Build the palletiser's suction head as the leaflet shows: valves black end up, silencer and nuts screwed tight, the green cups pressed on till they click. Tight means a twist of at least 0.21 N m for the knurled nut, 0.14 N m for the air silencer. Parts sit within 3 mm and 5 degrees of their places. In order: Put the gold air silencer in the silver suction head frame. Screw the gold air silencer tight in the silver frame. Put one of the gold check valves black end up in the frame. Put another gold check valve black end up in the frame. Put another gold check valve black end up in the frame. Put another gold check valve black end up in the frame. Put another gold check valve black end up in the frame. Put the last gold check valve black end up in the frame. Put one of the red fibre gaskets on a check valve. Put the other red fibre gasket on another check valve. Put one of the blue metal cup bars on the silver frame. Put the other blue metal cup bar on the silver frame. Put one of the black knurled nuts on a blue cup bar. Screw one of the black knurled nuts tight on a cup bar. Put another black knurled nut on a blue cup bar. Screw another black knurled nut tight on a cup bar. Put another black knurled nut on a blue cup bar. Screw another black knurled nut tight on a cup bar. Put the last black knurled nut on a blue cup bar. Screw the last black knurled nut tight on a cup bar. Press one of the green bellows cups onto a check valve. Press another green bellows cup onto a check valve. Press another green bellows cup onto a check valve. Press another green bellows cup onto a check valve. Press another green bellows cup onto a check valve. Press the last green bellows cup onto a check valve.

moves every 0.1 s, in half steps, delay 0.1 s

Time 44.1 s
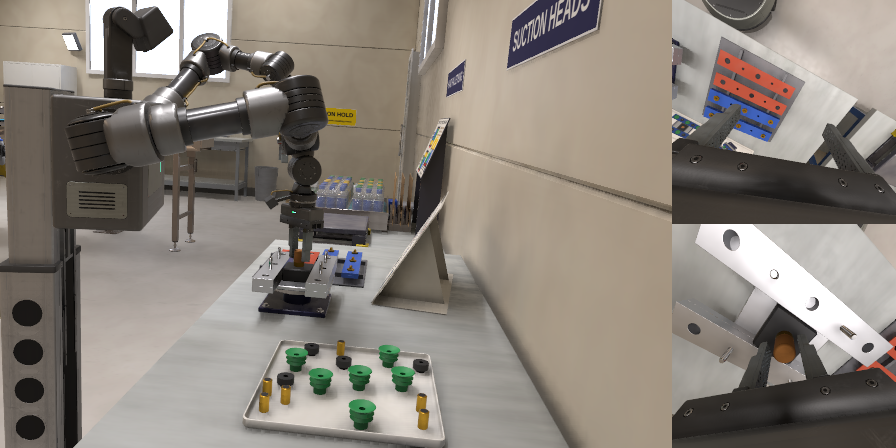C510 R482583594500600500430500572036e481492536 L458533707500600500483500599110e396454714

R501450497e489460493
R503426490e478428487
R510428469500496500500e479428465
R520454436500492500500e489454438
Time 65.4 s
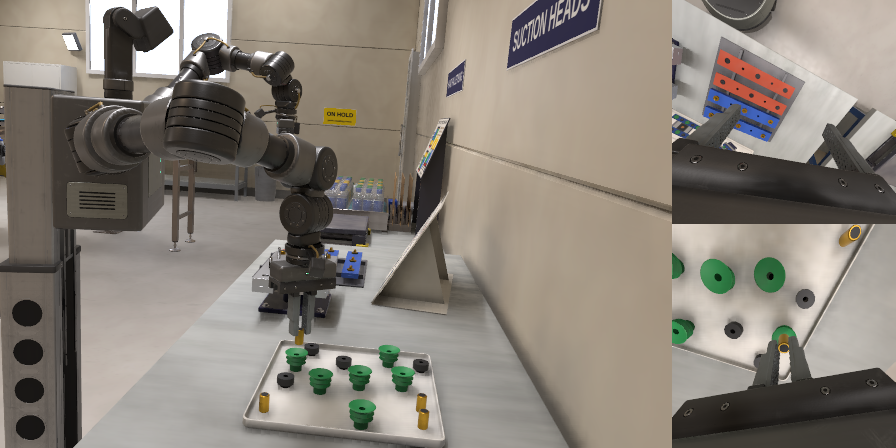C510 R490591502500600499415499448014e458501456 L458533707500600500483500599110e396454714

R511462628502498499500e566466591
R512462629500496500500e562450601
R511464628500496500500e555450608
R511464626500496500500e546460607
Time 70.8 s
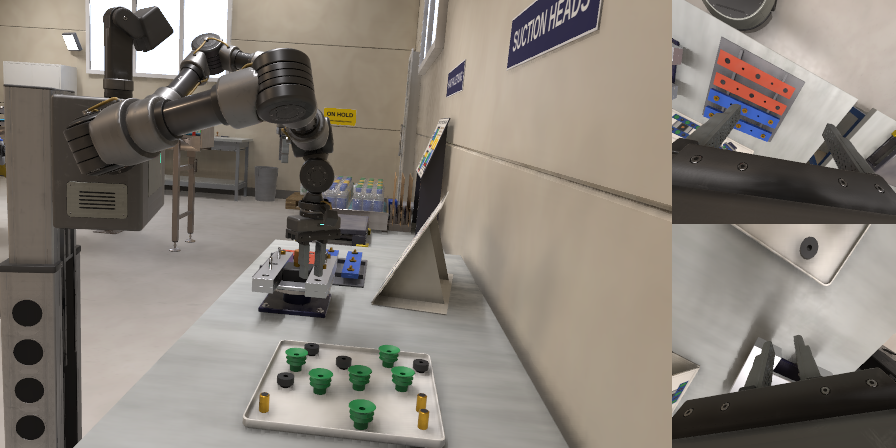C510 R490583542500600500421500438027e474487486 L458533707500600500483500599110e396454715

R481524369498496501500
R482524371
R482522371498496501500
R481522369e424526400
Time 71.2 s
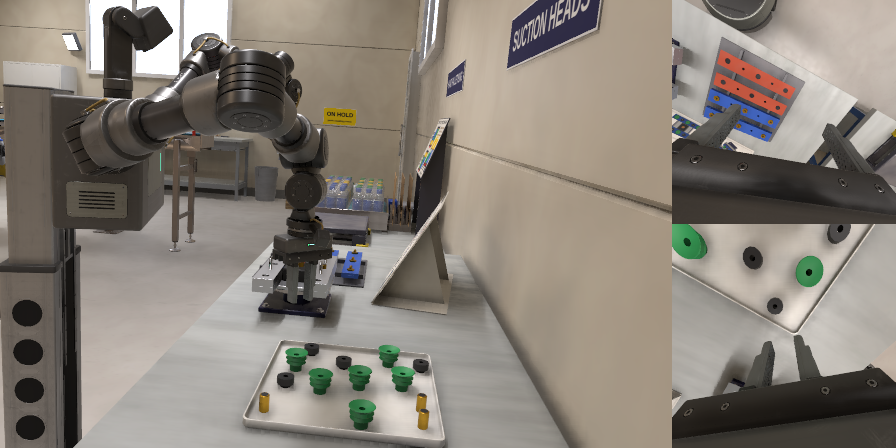C510 R486588515500600500423500436027e462492463 L458533707500600500483500599110e396454715

R479524369500496500500e417532404
R480524371e416548413
R481524369498496501500
R482522371
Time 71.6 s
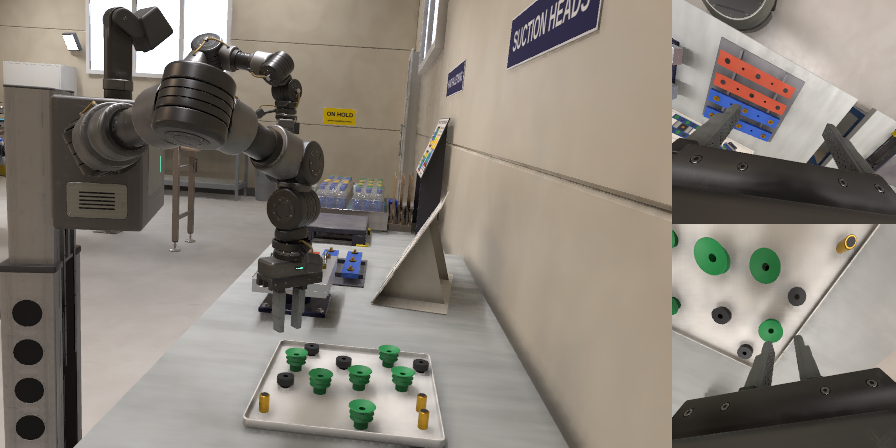C510 R483592488500600500425500434027e444501444 L458533707500600500483500599110e396454714

R482520379
R482520390499498498500
R487516415499496498500
R493510443
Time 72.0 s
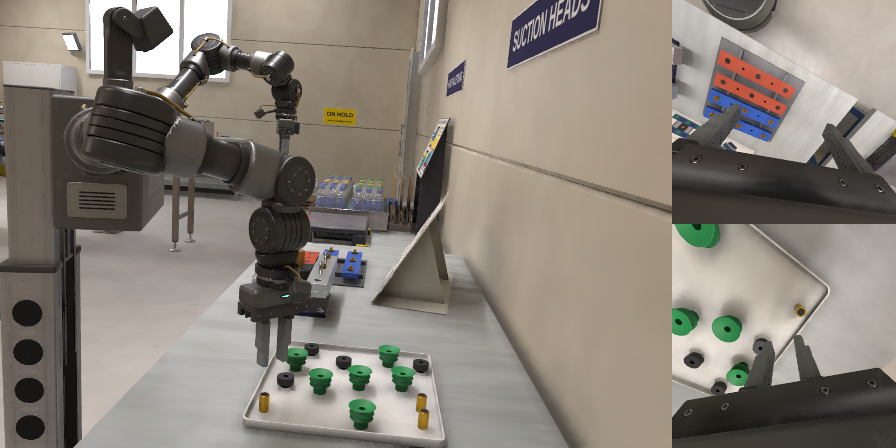C510 R479597464500600501426500433027e429509434 L458533707500600500483500599110e396454714

R498504471
R500500489
hold
hold
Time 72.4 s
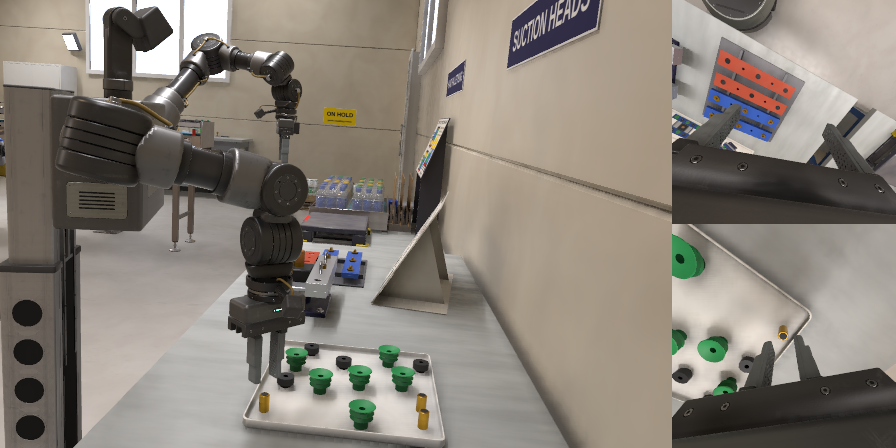C510 R479598459500600500427500432027e427510433 L458533707500600500483500599110e396454714

hold
hold
hold
hold
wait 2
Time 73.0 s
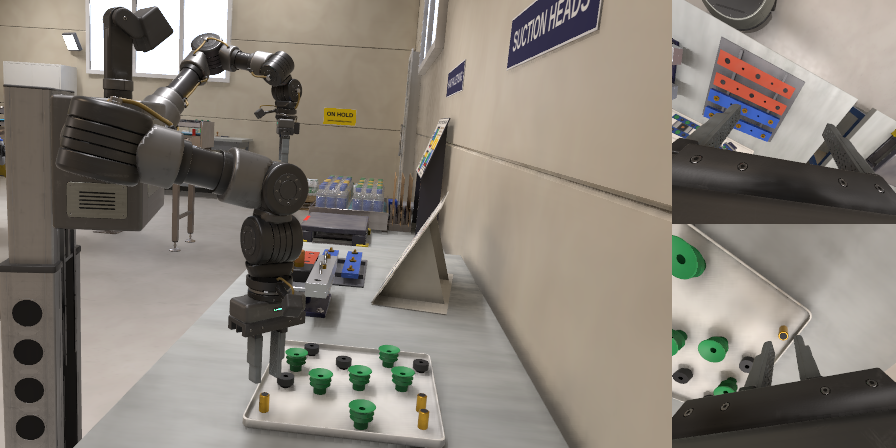C510 R479598459500600500427500432027e427510433 L458533707500600500483500599110e396454714

R501510502
R501522502
R501534502
R500538500e510518503
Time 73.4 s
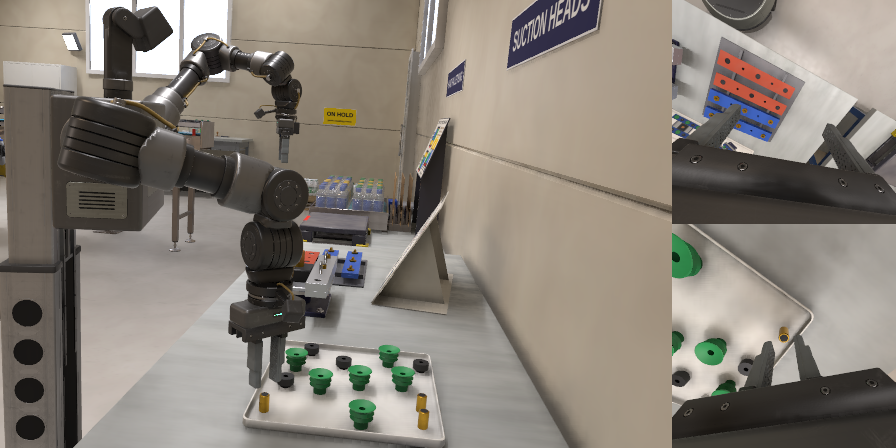C510 R479602459500600500427500432027e429511434 L458533707500600500483500599110e396454714

R500532500
R499522498500500500473
R502510499
hold
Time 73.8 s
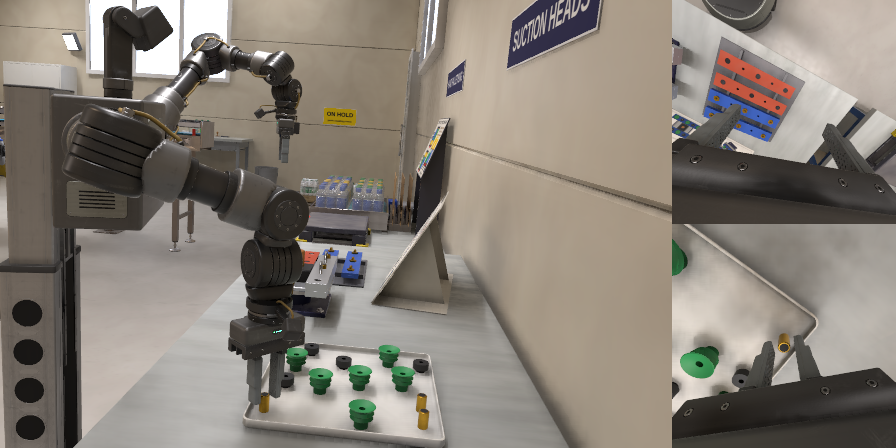C510 R479607459500600500427500432019e430513434 L458533707500600500483500599110e396454715

hold
R499496503
R498482505
R499468515
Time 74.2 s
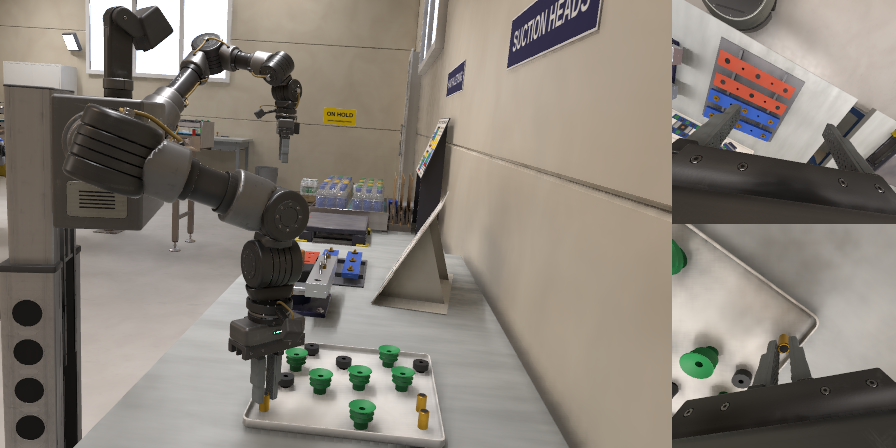C510 R479606459500600500427500432014e430513434 L458533707500600500483500599110e396454715

R497460550
R495460587500498500500
R492464613500496500500
R490468622501496502500
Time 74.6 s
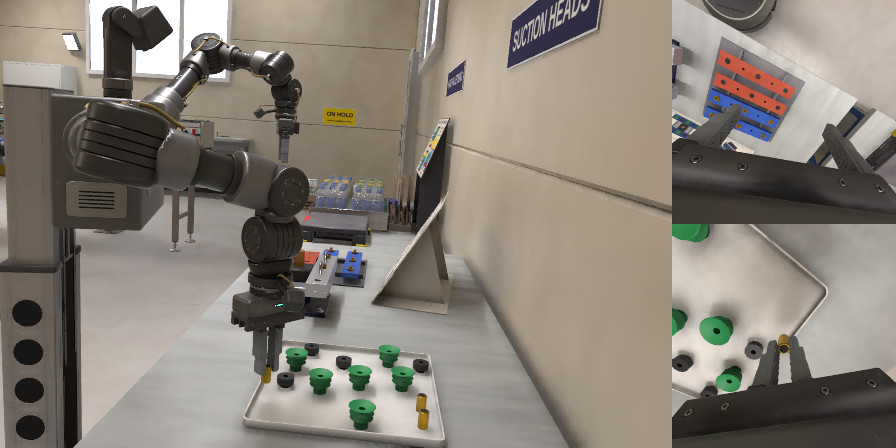C510 R478598474501600499428500431014e435509437 L458533707500600500483500599110e396454715

R489470625501496502500e578466551
R491470624e580458558
R489468625501496502500
R489468625
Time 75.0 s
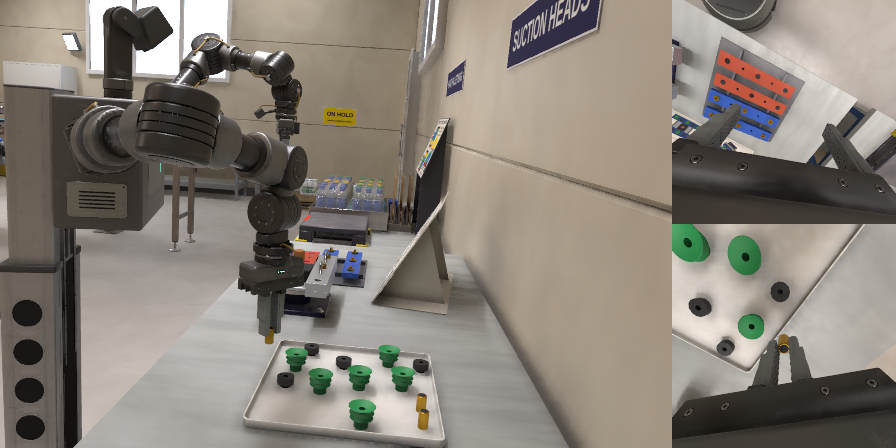C510 R475592500500600499429500429014e451502449 L458533707500600500483500599110e396454714

R490468627501496502500
R490468627
R489468625502496499500e570460607
R489468625e562458614
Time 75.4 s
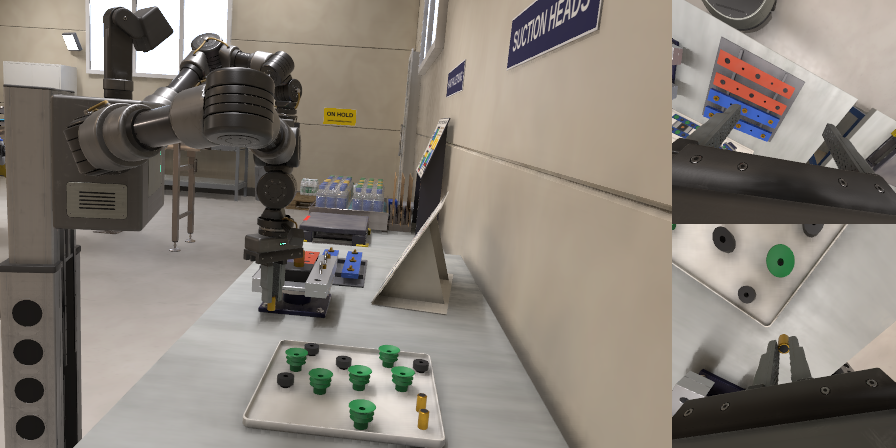C510 R473585525500600499431499428014e468494470 L458533707500600500483500599110e396454714

R489468623503496501500e552462615
R491468624501496502500e545466620
R491468624e535468623
R490470622500498500500e525470623
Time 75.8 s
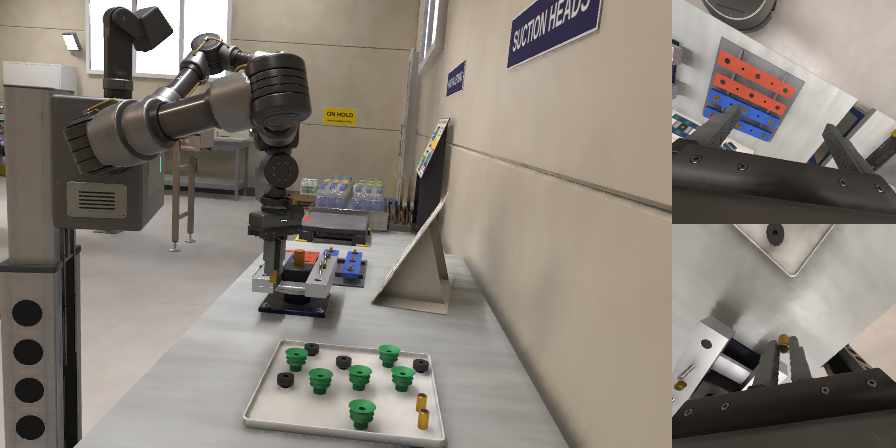C510 R471578551500600499433499426014e477487496 L458533707500600500483500599110e396454714

R490470622502496499500e514472618
R490470622502496499500
R489478625502496499500
R490494620
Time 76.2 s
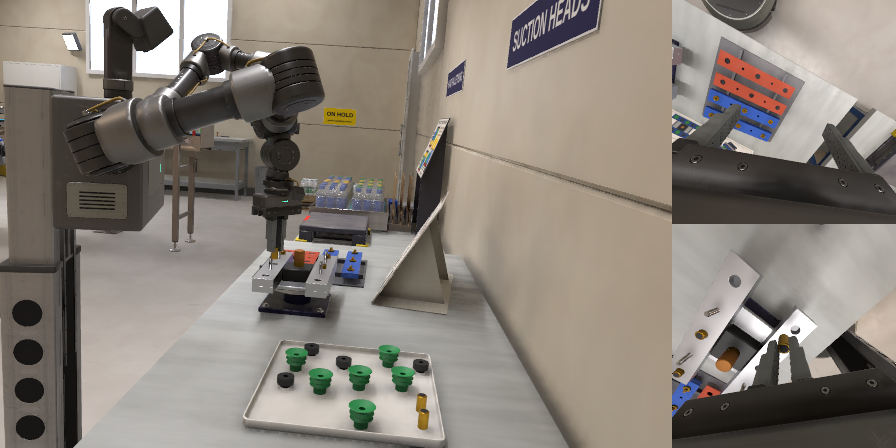C510 R468573577500600499434500424014e479482521 L458533707500600500483500599110e396454714

R492520603500498500500
R495538580500498500500
R497542550502498499500
R498530524
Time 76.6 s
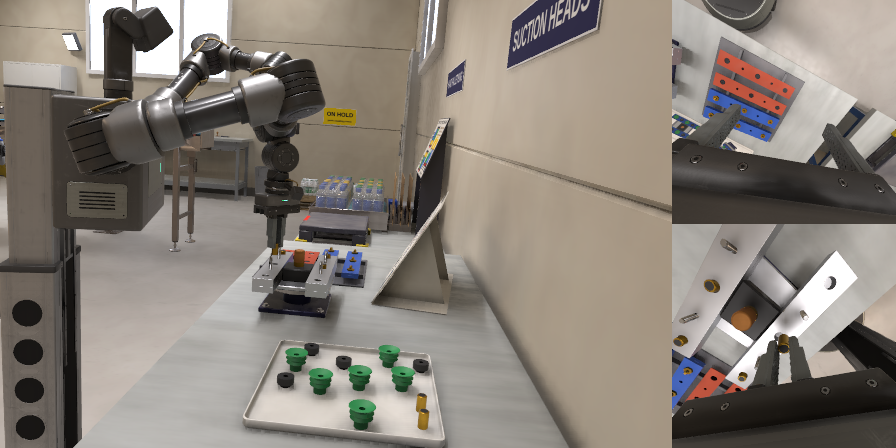C510 R467579594500600499436499424014e478487539 L458533708500600500483500599110e396454714

R500516506
hold
hold
hold
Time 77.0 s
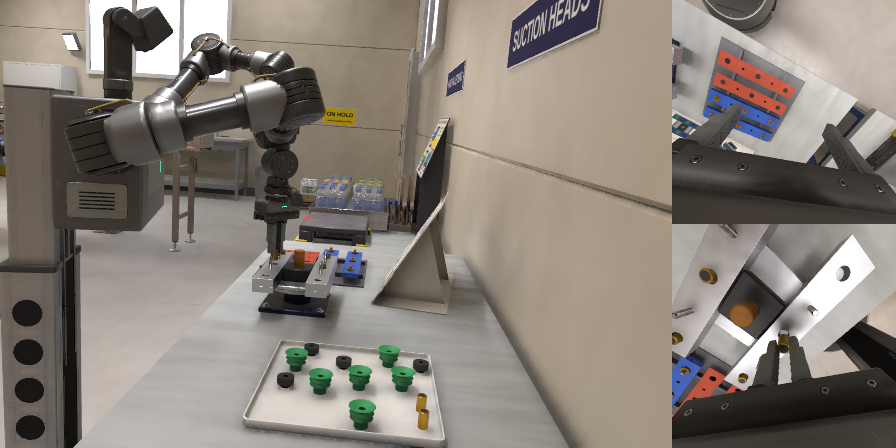C510 R467581595500600500436500423014e479489540 L458533707500600500483500599110e396454714

R501508497e499498503
R501516497
R501522497
R500524500
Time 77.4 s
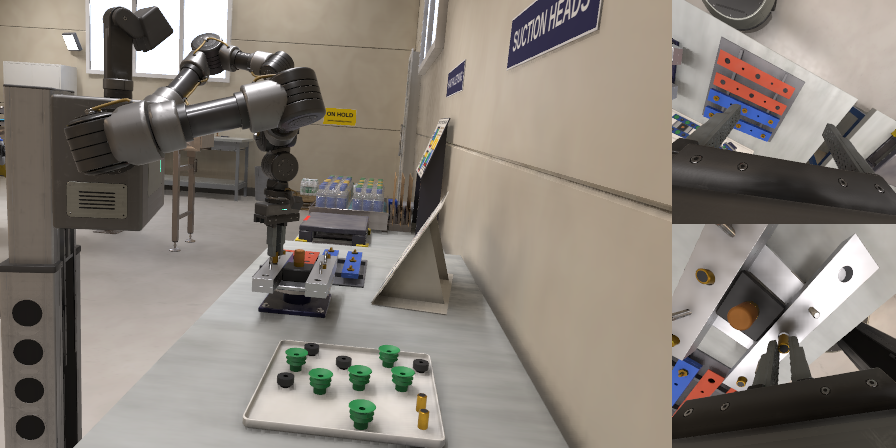C510 R467583595500600500436500423014e479490540 L458533707500600500483500599110e396454715

R500522500
R500520500
hold
R499504498
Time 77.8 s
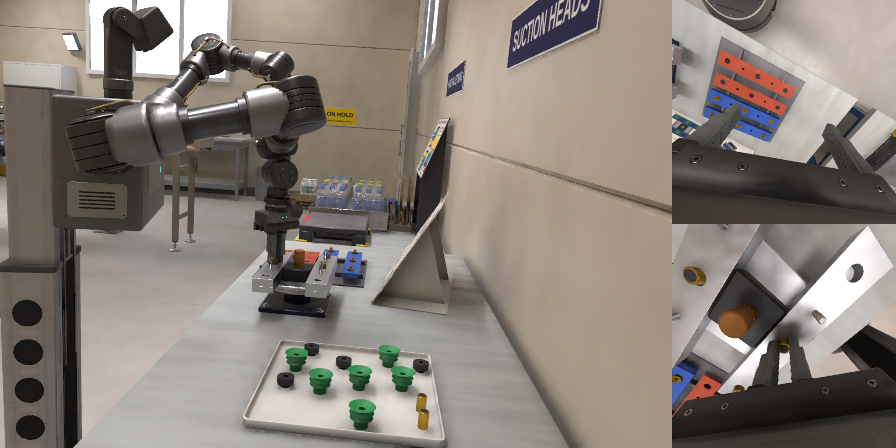C510 R467587595500600500436500423014e480493541 L458533707500600500483500599110e396454715

hold
hold
hold
R500500500500500500513
hold
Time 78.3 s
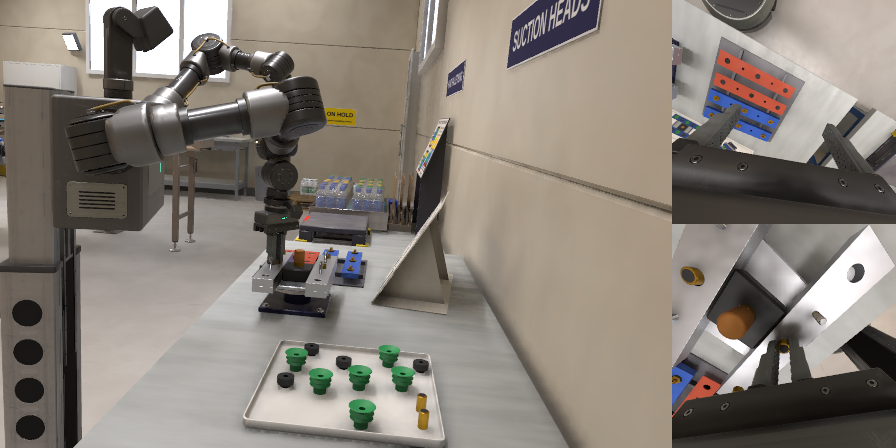C510 R467587595500600500436500423015e480493541 L458533707500600500483500599110e396454715

hold
hold
R501490497
R502472495
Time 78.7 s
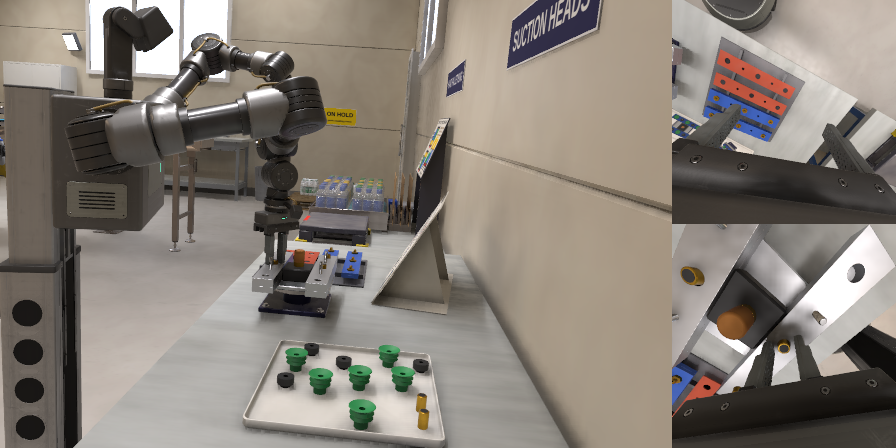C510 R467587595500600500436500423027e480493541 L458533707500600500483500599110e396454715

R514454474
R532442442497498499500
R549454412497498497500
R560486394
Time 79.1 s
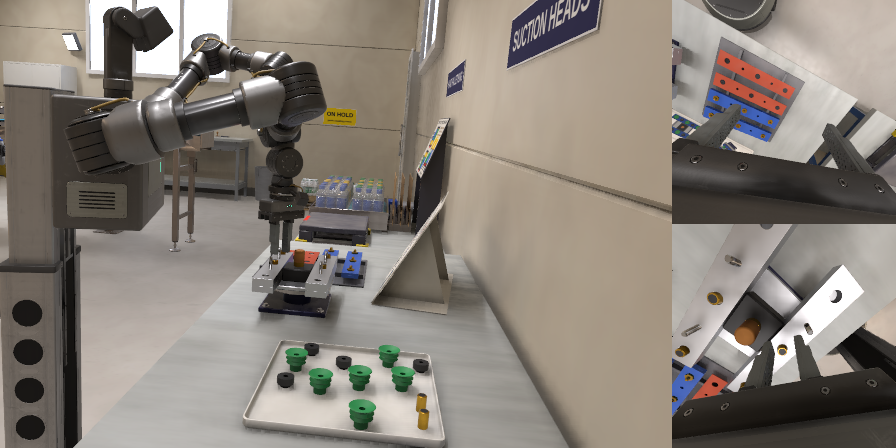C510 R473577585501600499436500423027e479485529 L458533707500600500483500599110e396454715

R563512386497500497500e502502397
R567522383497498497500e497506401
R566520387497498497500
R565520385497498497500
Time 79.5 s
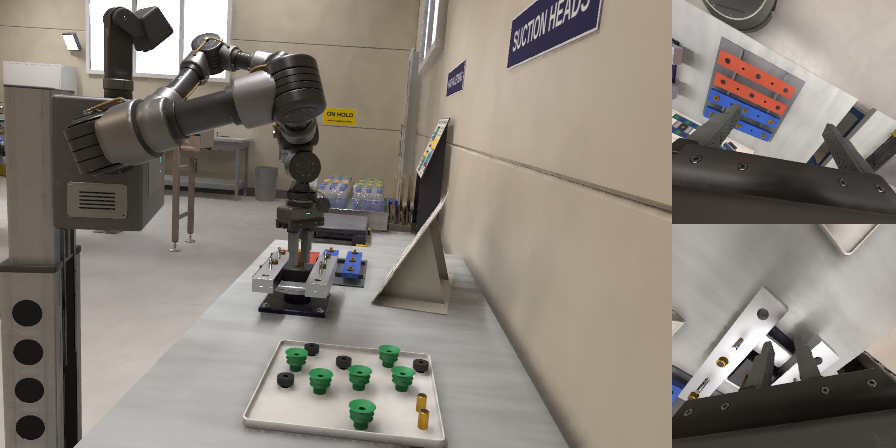C510 R487580561503600497437500422027e479486507 L458533707500600500483500599110e396454715

R565520384496498495500
R563522386
R565522385497500497500e479514425
R565520385496500495500
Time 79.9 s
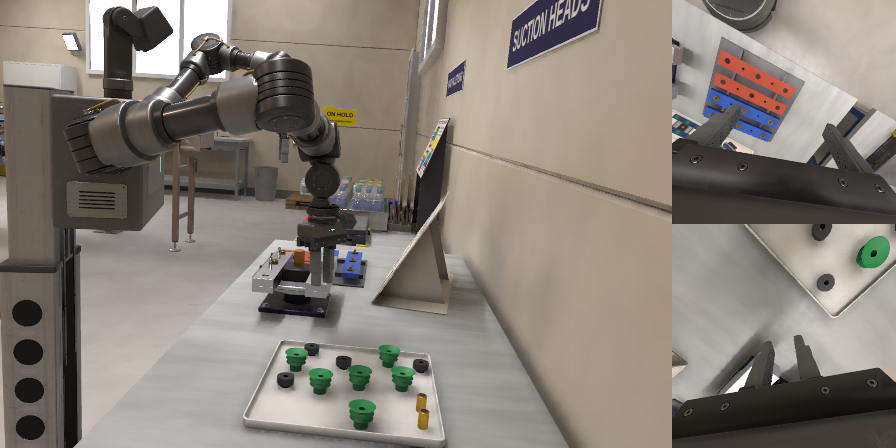C510 R501585537505600496438500422027e476491489 L458533707500600500483500599110e396454715

R565518385496498495500
R563520386496498495500
R565520385496498495500
R565522385e485516465
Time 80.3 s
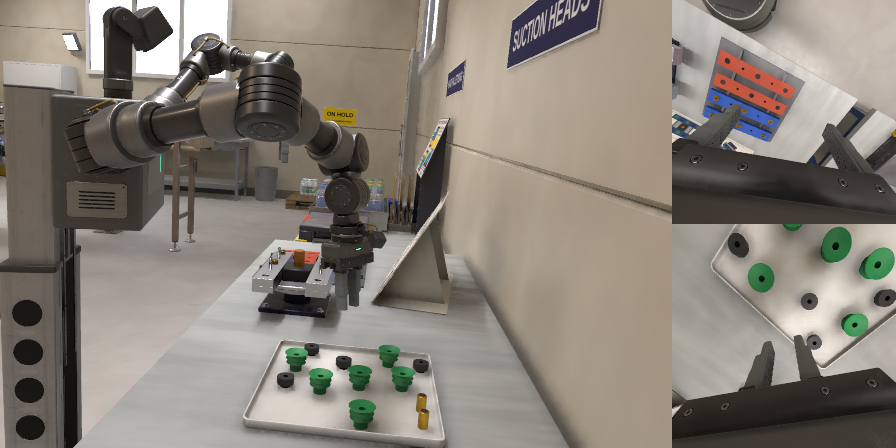C510 R514589514508599493439500421027e472495477 L458533707500600500483500599110e396454715

R566520387496500495500e489526470
R565518385496500495500e492536473
R564520388496498495500e495536480
R565520385496498495500e501538491
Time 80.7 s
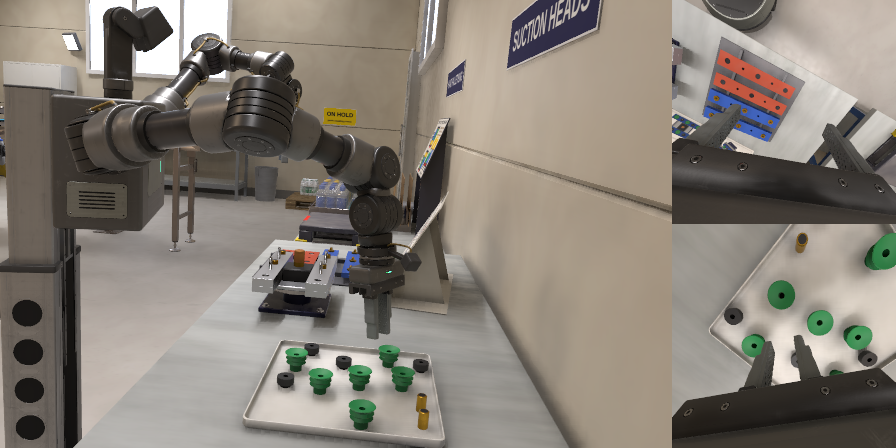C510 R528593490510599492440499420027e470501472 L458533707500600500483500599110e396454715

R562520393496498495500e507538502
R556516406e512542511
R545512429499500496500
R530508453499500496500
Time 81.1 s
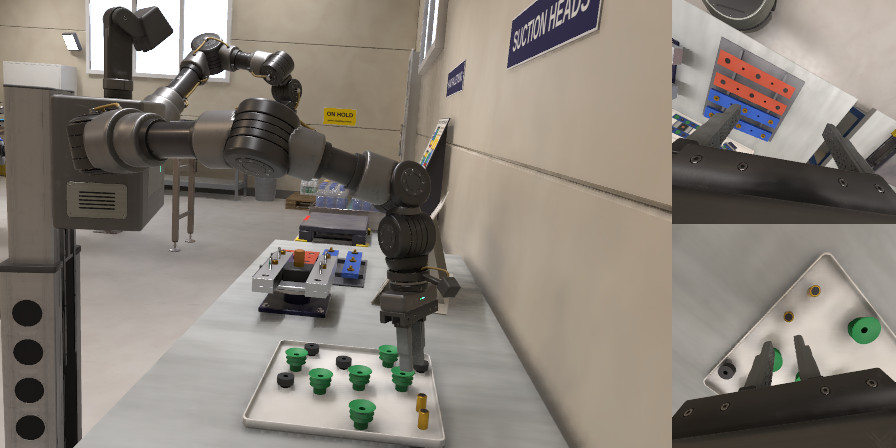C510 R540597470512599491440500420027e473509474 L458533707500600500483500599110e396454715

R517504477
hold
R503500501
R501500502
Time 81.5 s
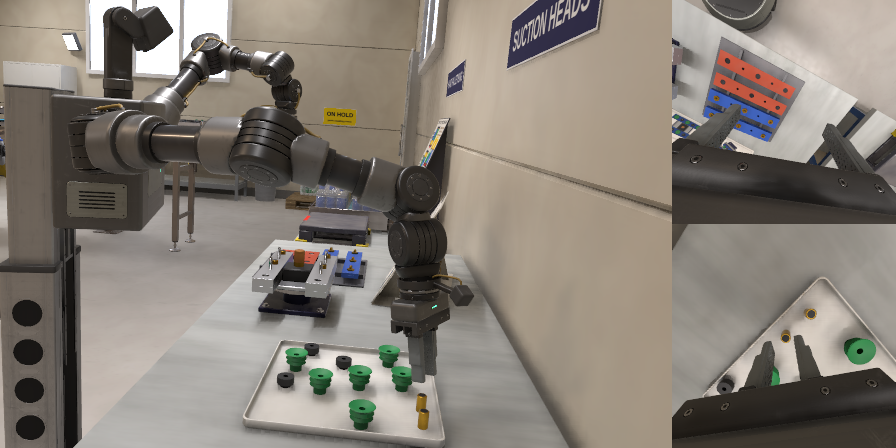C510 R542597467513599490440500420027e474510475 L458533707500600500483500599110e396454715

hold
R500502500
R500510500
R499520498
R499532498
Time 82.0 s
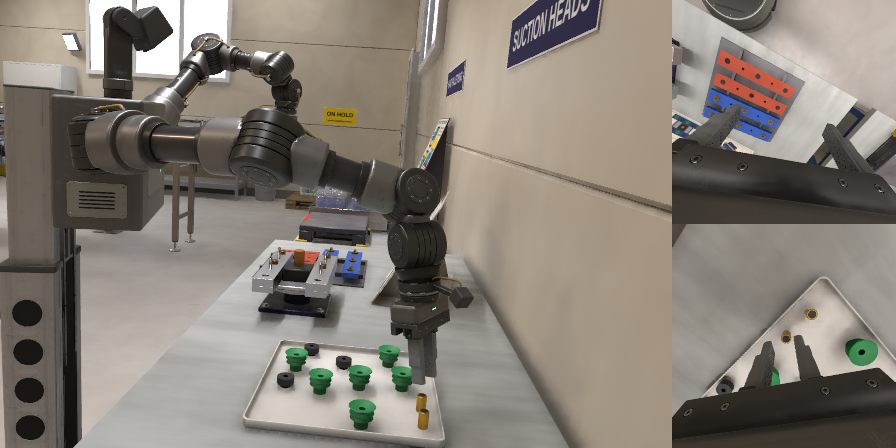C510 R542599467513599490440500420027e474512475 L458533707500600500483500599110e396454715

R499538498
R500534500
R498522501500500500473
R500510500
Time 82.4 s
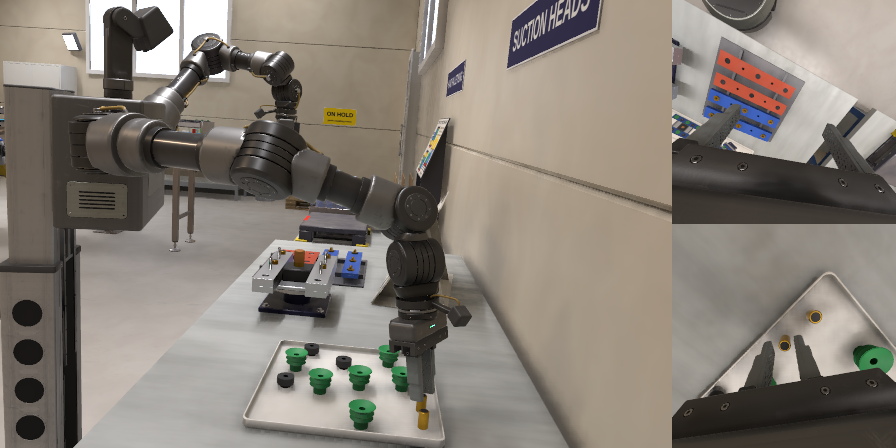C510 R542606467513599490440500420027e474516476 L458533707500600500483500599110e396454715

hold
hold
hold
hold
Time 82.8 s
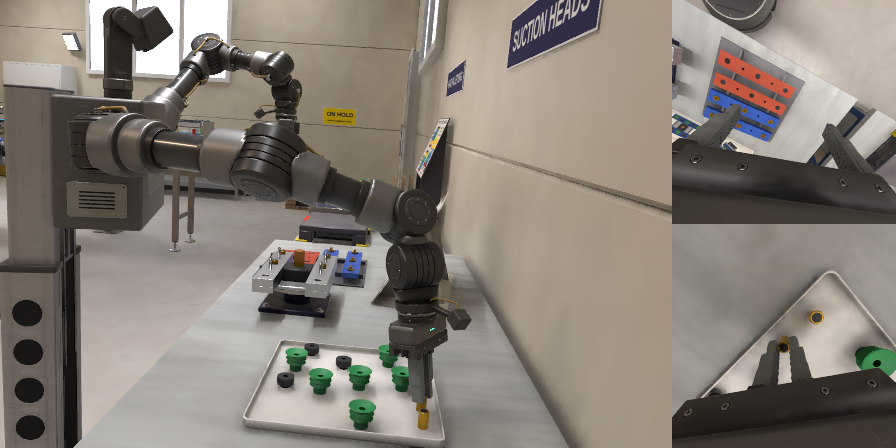C510 R542607467513599490440500420014e474516476 L458533707500600500483500599110e396454715

R498496501
R496480506
R493460515
R477446549
R460444584500498500500
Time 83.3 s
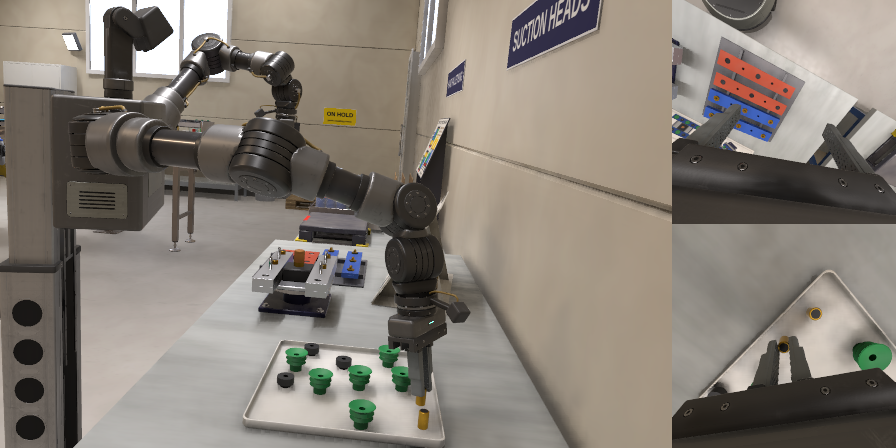C510 R541601469514599490440500420014e472511473 L458533707500600500483500599110e396454715

R450452609
R445462619501498502500e496466499
R446472621501498502500e505470515
R444474624501498502500e513466529
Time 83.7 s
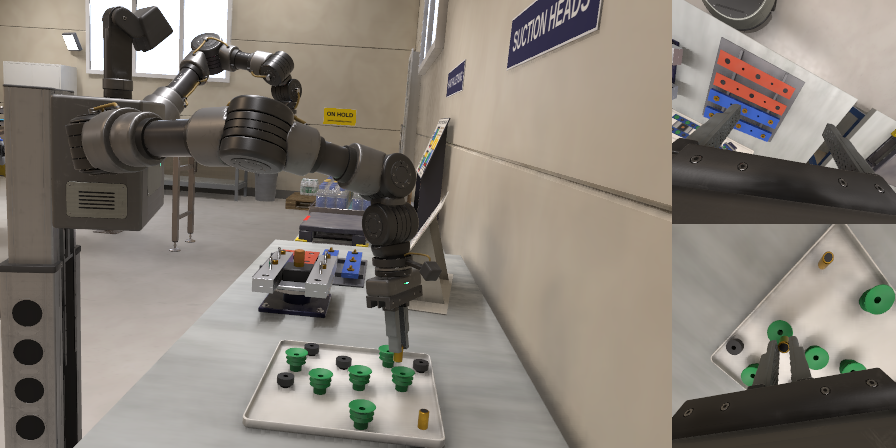C510 R530592491514598490441500419014e470503471 L458533707500600500483500599110e396454714

R444474622501498502500e517462541
R442474625501498502500e520462550
R442474623501498502500e522458562
R442474623501498502500e524458572
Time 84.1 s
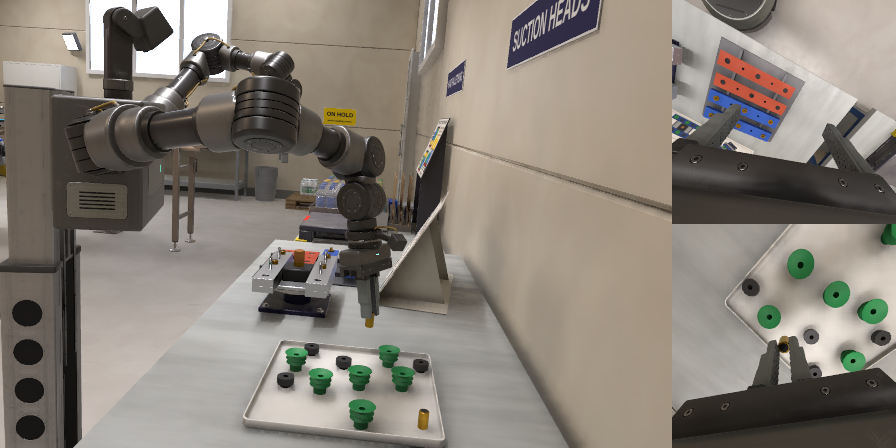C510 R518587516514598490443500418014e474495481 L458533707500600500483500599110e396454714

R444474622501498502500e521452584
R444474624501498502500e519452595
R442476625
R443478620501498502500
